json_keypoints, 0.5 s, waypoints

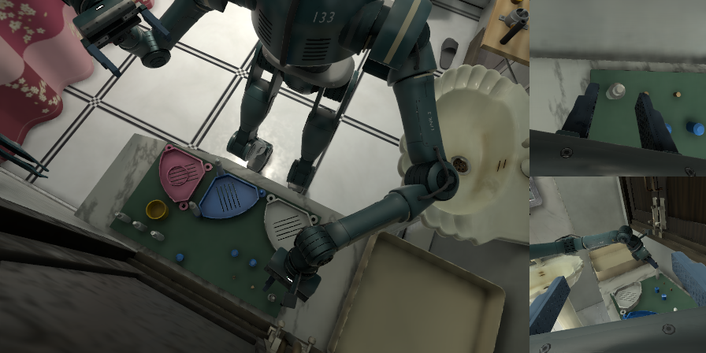R 368 -214 409, 30 95 -7, 95 -30 0, 110. L 629 226 109, 51 -10 -86, -19 -98 0, 40. Base. Camera 655 178 899, -33 -13 -94, -45 89 3
{"right": {"points": [331.8, -328.6, 417.8, 305.9, -194.9, 409.6, 429.9, -234.1, 409.1]}, "left": {"points": [568.2, 237.6, 211.5, 623.5, 196.2, 108.8, 634.8, 255.4, 108.7]}, "base": [0.0, 0.0, 0.000]}

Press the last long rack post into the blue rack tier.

{"right": {"points": [332.3, -328.9, 417.0, 306.4, -195.1, 408.9, 430.4, -234.3, 408.4]}, "left": {"points": [579.7, 236.5, 177.4, 635.2, 195.4, 74.8, 646.4, 254.6, 74.8]}, "base": [0.2, 0.0, 0.000]}
